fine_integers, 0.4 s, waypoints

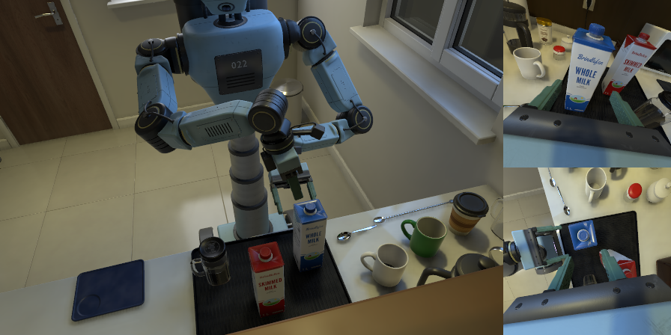R 525 38 322, 11 22 -97, 99 0 11, 52. L 452 73 160, 94 -3 -34, -2 -100 3, 90. Camera 1083 -140 917, -73 11 -67, 21 97 -7
52532,3757,32183,-21348,-21652,-3627,5176,45241,7259,16037,25390,65,17851,8958

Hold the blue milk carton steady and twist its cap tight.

53348,7910,28032,-20080,-24089,-193,4777,45234,7272,16036,25385,60,17846,8958
